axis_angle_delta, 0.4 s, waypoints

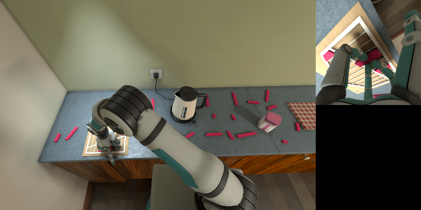R 332 496 28, 0 0 -100, -9 100 0, 17, tips 0 -17 133, 106 -35 134, 10 13 133, -10 14 133, -105 -34 136. Base. Camera 14 195 904, 59 3 -81, 6 -100 0

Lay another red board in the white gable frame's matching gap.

position: 0.0 0.0 -0.8; gripper: 1.6; thumb: 0.0 0.1 -0.1; index: 0.0 0.0 0.0; middle: 0.1 -0.1 0.0; ring: 0.0 -0.1 -0.1; little: -0.5 -0.2 -0.5
base: 0.0 0.0 0.0
